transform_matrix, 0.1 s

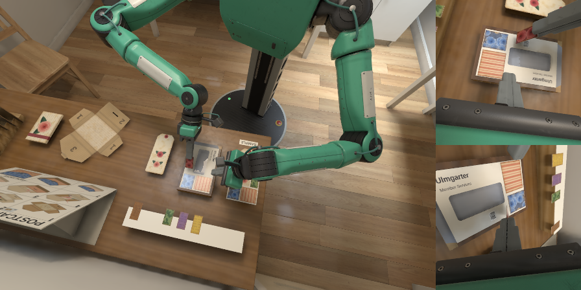R 625 10 93, 61 23 -76, 71 26 65, 0. L 631 122 91, 20 -59 -79, -94 -34 1, 0. Base. Camera 803 239 781, -35 -22 -91, -52 85 0
right matrix: -0.346 0.712 0.611 0.625 0.938 0.261 0.227 0.010 0.002 0.652 -0.759 0.093; gripper: 0.000
left matrix: 0.268 -0.942 0.203 0.631 -0.738 -0.337 -0.585 0.122 0.619 0.007 -0.785 0.091; gripper: 0.000
base: 0.000 0.000 0.000

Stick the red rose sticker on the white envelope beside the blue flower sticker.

right matrix: -0.345 0.715 0.608 0.624 0.939 0.263 0.223 0.006 0.000 0.648 -0.762 0.089
left matrix: 0.271 -0.940 0.207 0.647 -0.736 -0.341 -0.585 0.078 0.620 0.006 -0.784 0.084
